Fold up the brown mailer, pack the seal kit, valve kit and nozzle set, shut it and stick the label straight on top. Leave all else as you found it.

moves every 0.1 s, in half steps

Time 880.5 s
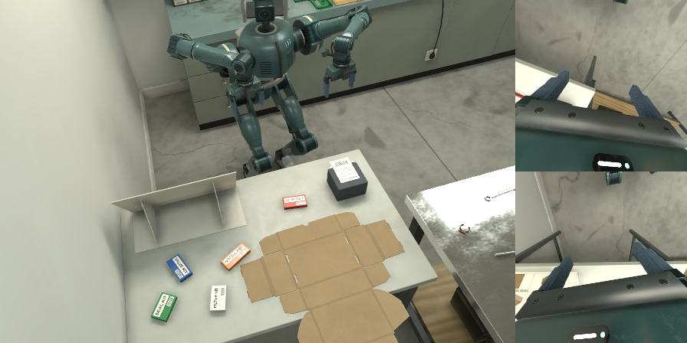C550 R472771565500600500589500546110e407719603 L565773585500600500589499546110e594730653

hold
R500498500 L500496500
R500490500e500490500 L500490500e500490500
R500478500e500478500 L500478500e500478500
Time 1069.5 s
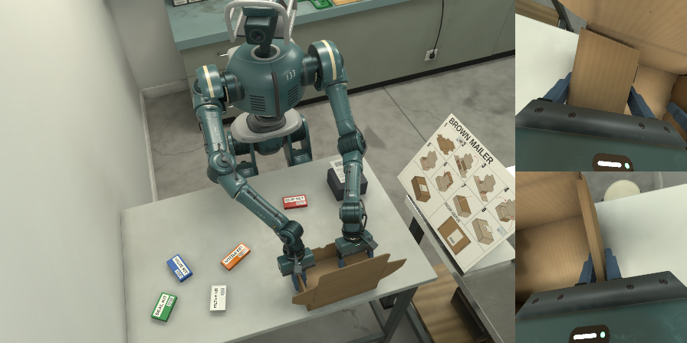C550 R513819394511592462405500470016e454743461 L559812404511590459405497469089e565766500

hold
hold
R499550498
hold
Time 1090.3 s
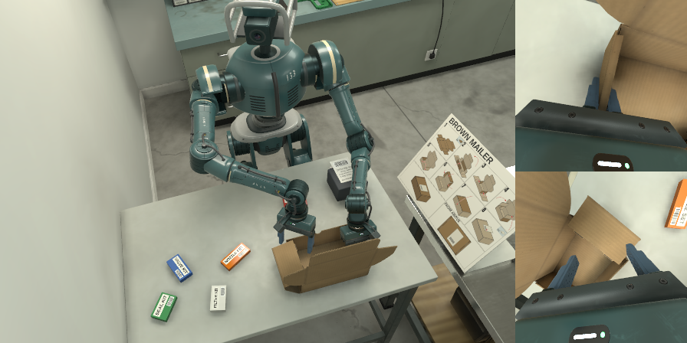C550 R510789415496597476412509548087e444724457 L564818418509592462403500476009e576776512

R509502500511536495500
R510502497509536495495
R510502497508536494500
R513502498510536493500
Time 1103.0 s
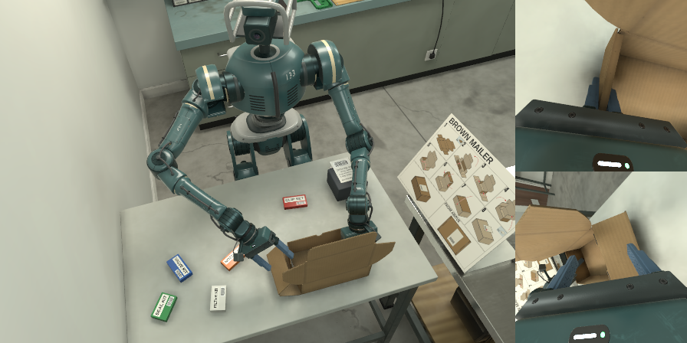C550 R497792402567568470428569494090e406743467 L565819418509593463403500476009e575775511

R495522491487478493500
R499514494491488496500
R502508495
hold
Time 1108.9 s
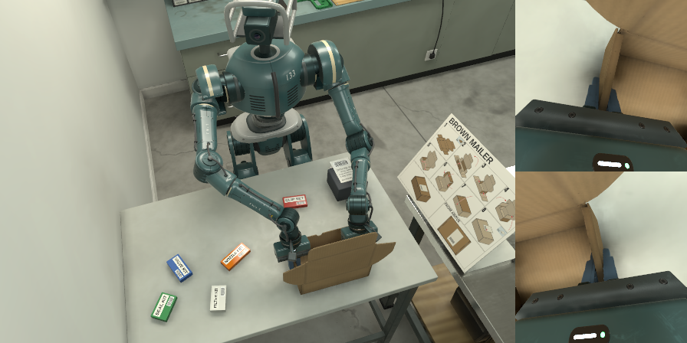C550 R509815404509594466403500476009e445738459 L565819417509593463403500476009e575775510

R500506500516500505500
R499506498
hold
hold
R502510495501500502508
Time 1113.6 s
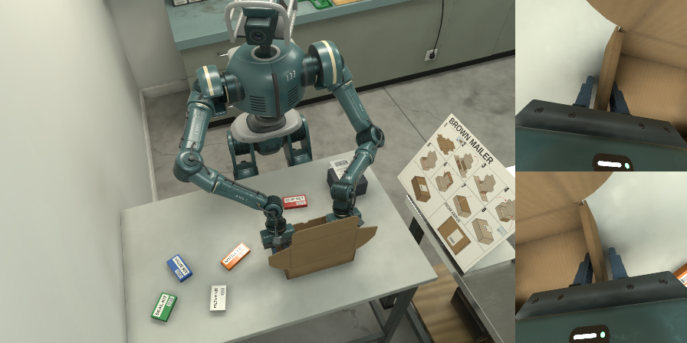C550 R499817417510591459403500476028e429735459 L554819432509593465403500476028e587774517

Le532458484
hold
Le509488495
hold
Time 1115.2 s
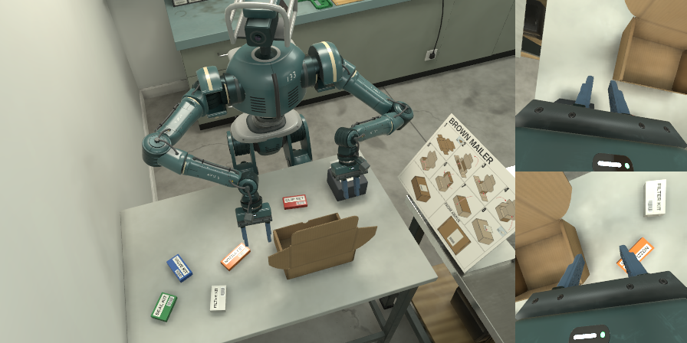C550 R480793422507590456401500483065e405721465 L561787461510591460403500475028e612758531

R399512455501514502500 L534486554495500498500
R399512455499512503500 L519492529
R401510454498512501500e456502529 L505498511
R401510451498512501500e461496529
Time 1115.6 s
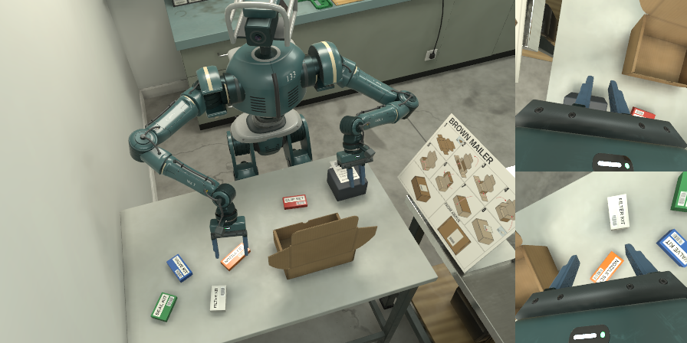C550 R458795413503590456400499493083e394723472 L567785471511590457403500475028e617755540

R402508448498512501500 L500502500
R403508450498512501500
R401506451498512501500
R402508453498512501500
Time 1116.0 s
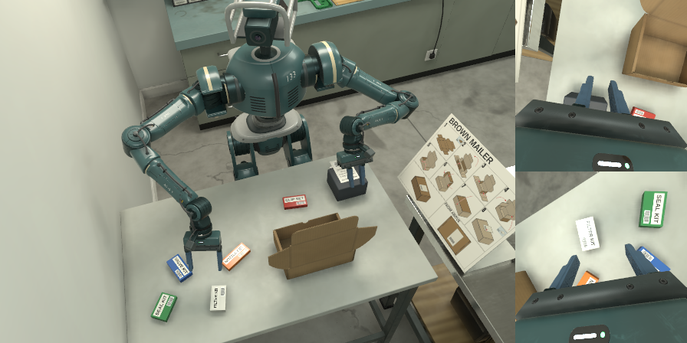C550 R434797401498589455400499503083e387723477 L567785471511590457403500475028e617755539

R403506450497512499500
R403508450497512499500
R405510449498512501500e502504499
R411512448496516502500e513504487
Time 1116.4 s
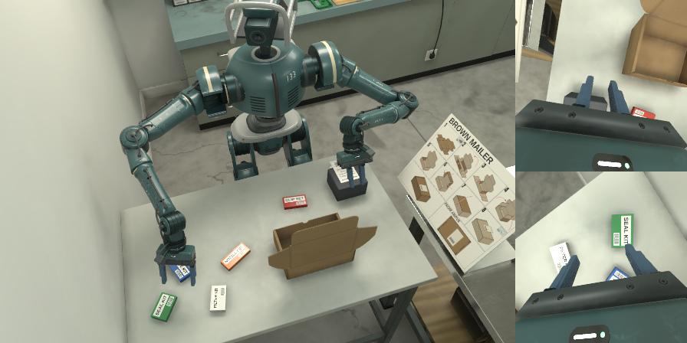C550 R413799390494589454401500512083e386725479 L567785471511590457403500475028e617755540

R420516448494522501500
R436520454494524501500
R451518460494524501500
R475510477
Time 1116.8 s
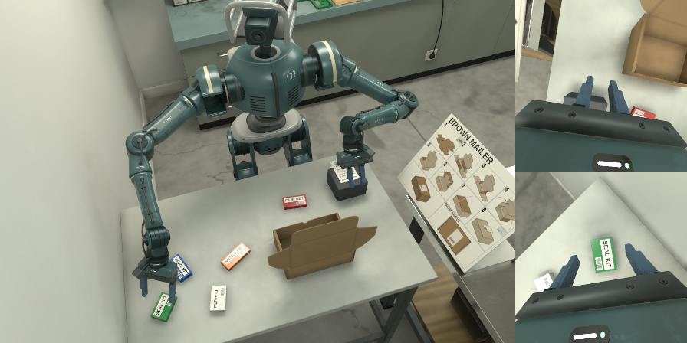C550 R399803380486587452404500528083e391728474 L567785471511590457403500475028e617755540

R494504492498506501500
hold
R500500500500500500500
hold
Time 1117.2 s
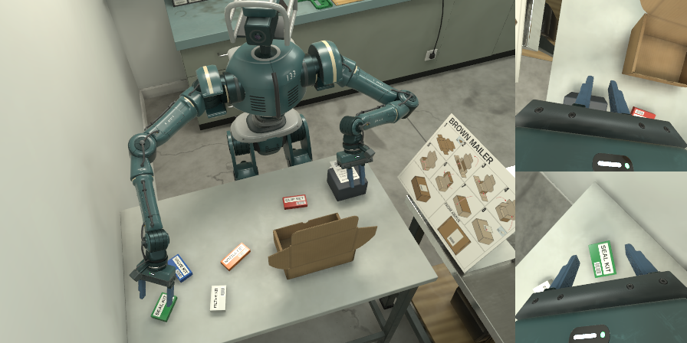C550 R398803379485586452405500531083e392729474 L567785471511590457403500475028e617755540

hold
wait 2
R499500503
R497498504 L499498503
R497496504
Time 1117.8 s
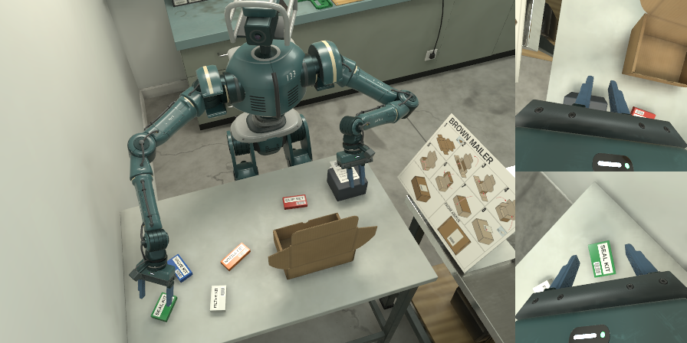C550 R398803380485587452405500531083e391729474 L567785471511590457403500475028e617755540

L500498500
hold
hold
hold
L500506504
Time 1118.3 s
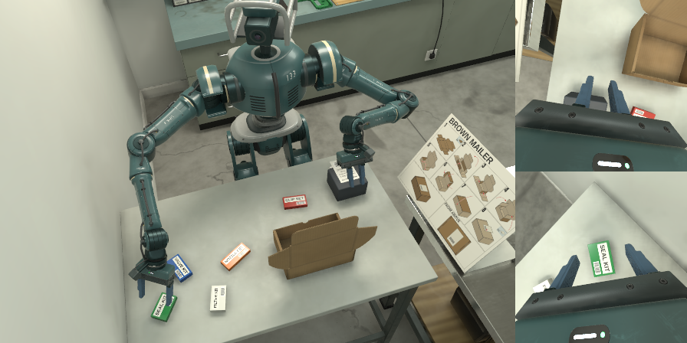C550 R398803380485587452405500530083e391729474 L567784471511590457403500475028e617755540

L499512507
hold
hold
hold
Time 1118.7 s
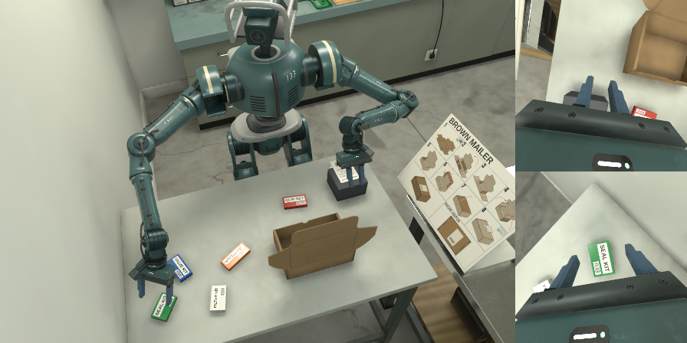C550 R398803380485587452405500530083e391729474 L566786472511590457403500475028e617755541

R504528498
R508554494
R508566494
R504562496
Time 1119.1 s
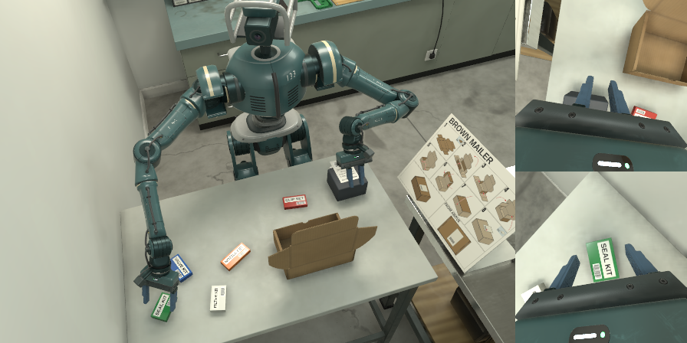C550 R399813379485587452405500531083e395733472 L566786472511590457403500475028e617755541

R502552499
R500538500
R500520500
hold
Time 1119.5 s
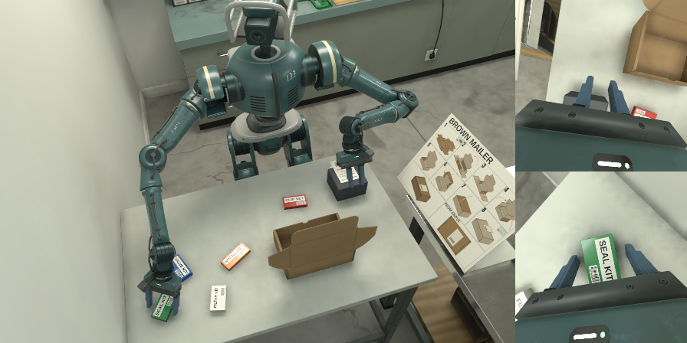C550 R399820379485587452405500531083e398738471 L566786472511590457403500475028e617755541

hold
R498500501500500500497
R498500501
R500500500500500500497
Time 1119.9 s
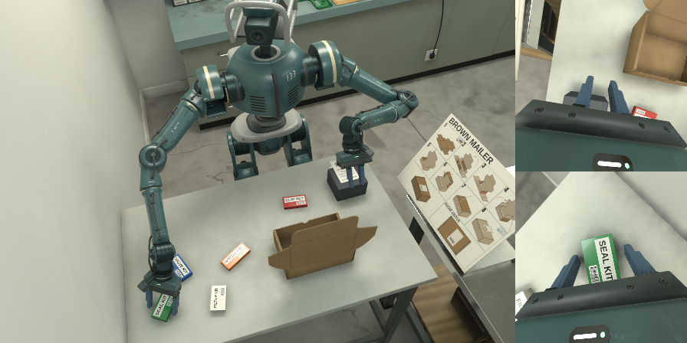C550 R399820379485587452405500531077e398738471 L566786472511590457403500475028e617755541

hold
R500500500500500500497
R500500500
R500500500500500500497
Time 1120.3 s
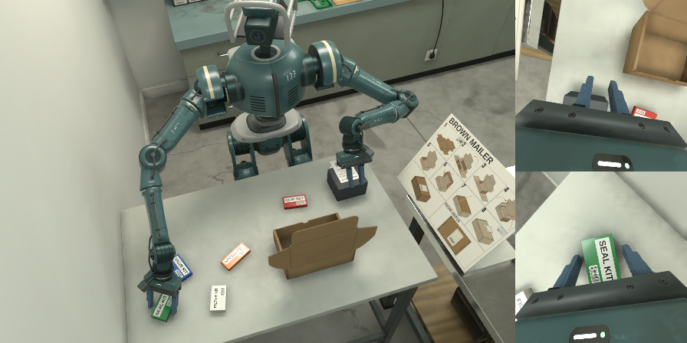C550 R399820379485587452405500531074e398738471 L566786472511590457403500475028e617755541

hold
R500500500500500500497
hold
R500500500500500500497
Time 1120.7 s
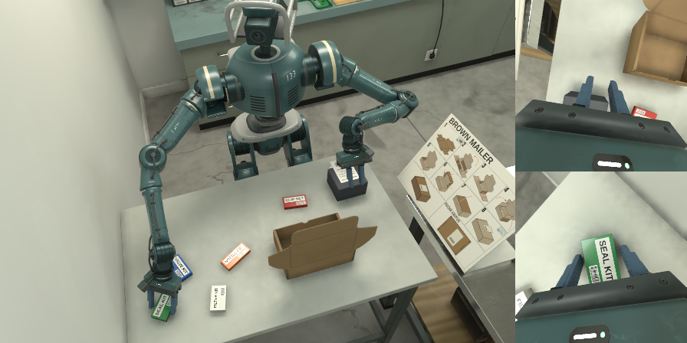C550 R399820379485587452405500531065e398738471 L566786472511590457403500475028e617755541

hold
R500500500500500500497
hold
R500500500500500500497
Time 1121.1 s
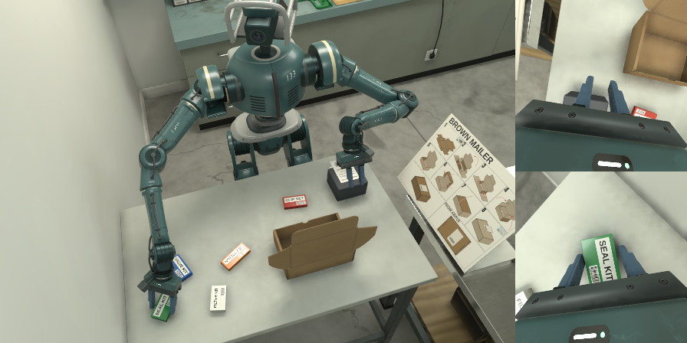C550 R399820379485587452405500531059e398738471 L566786472511590457403500475028e617755541

hold
R500500500500500500497
hold
R500500500500500500497
hold
R500500500500500500497
hold
R500500500500500500497
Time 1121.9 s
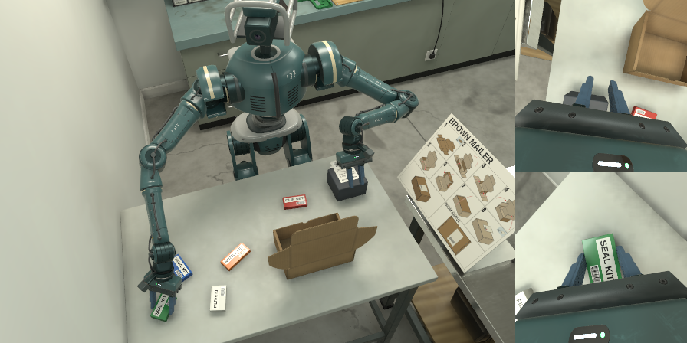C550 R399820379485587452405500531054e398738471 L566786472511590457403500475028e617755541

R500500500500500500497
R500500500500500500497
R500500500500500500497
hold
R500494500500500500497
R501468502e487476505
R502436504500498500500e475458508
R512420514500492500500e461452520
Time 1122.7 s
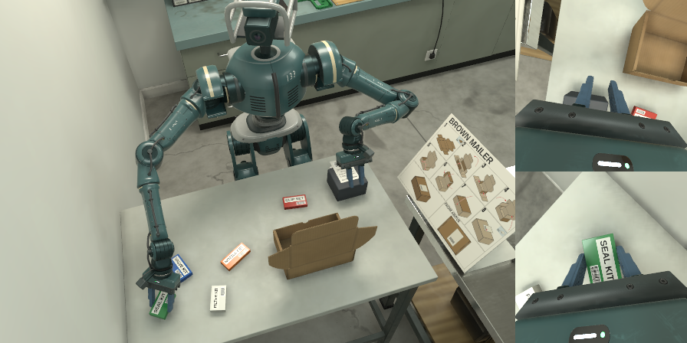C550 R399816379485586452405500530054e395734472 L566786472511590457403500475028e617755541

R525422528502486499500e454454530
R547438544504478500500
R566456552503474501500 L500500500
R582474555502478499500
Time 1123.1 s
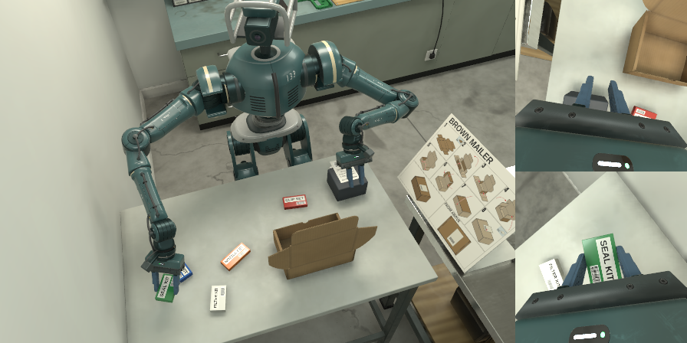C550 R406801386491587452402500518054e386726479 L566786472511590457403500475028e617755541

R590486553502484499500
R597492550502486499500
R600492548500488500500e510488493
R600494548500488500500
